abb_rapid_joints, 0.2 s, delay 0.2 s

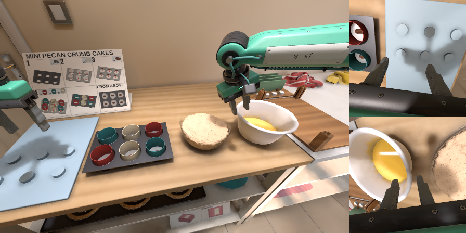R joints 130 37 -115 109 -75 101 -127, 530 -238 983, 7 -40 -92, -16 90 -40, 33. L joints 138 74 -110 119 115 -107 51, 419 387 1008, 0 0 -100, -8 100 0, 71. Torso joints 453. Base. Head -1 38. Camera 140 0 1256, 79 -2 -62, -2 -100 0
T_ROB_R: MoveAbsJ [129.7,37.2,-114.7,109.3,-74.8,100.8,-127.2], vmax, fine, tool0;
T_ROB_R: g_MoveTo 32.8;
T_ROB_L: MoveAbsJ [137.9,74.0,-109.7,119.3,114.5,-106.6,51.4], vmax, fine, tool0;
T_ROB_L: g_MoveTo 70.5;
Set_torso [452.6];
Set_base [0.0,0.0,0.0];
Set_head [-1.2,37.9];

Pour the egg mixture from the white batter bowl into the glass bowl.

T_ROB_R: MoveAbsJ [125.9,40.8,-118.3,113.2,-80.8,96.4,-126.0], vmax, fine, tool0;
